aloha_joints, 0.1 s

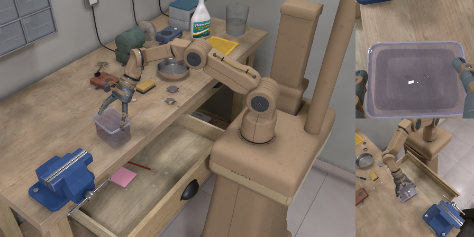R joints 80 58 56 22 66 -17, 263 -443 249, 57 -15 -81, -19 -98 5, 103, tips 0 -60 123, 10 49 127, -10 65 122. Torso joints 476. Camera 913 281 1007, -64 -44 -63, -57 82 -1
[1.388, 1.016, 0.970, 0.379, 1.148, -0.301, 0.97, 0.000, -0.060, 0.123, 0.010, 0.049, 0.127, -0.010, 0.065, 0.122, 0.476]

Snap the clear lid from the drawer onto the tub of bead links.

[1.387, 1.020, 0.991, 0.399, 1.120, -0.304, 0.83, 0.000, -0.049, 0.126, 0.010, 0.050, 0.127, -0.010, 0.045, 0.127, 0.476]
